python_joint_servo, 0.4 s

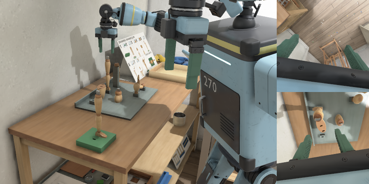R joints 144 77 -126 71 -84 99 109, 395 -646 275, -1 1 -100, -88 47 1, 56. L joints -4 142 37 101 141 -90 36, 376 278 454, 0 0 -100, 0 100 0, 110. Torso joints 501. Base. Camera 607 781 634, -25 -89 -38, -97 26 4
right.servo_j([2.520, 1.351, -2.202, 1.241, -1.458, 1.727, 1.907])
right.gripper.move(0.056)
left.servo_j([-0.067, 2.481, 0.644, 1.764, 2.456, -1.562, 0.621])
left.gripper.move(0.110)
torso.move(0.501)
base.move(0.000, 0.000, 0.000)

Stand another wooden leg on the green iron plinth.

right.servo_j([2.479, 1.358, -2.202, 1.153, -1.476, 1.692, 1.951])
left.servo_j([-0.068, 2.481, 0.643, 1.763, 2.455, -1.562, 0.621])
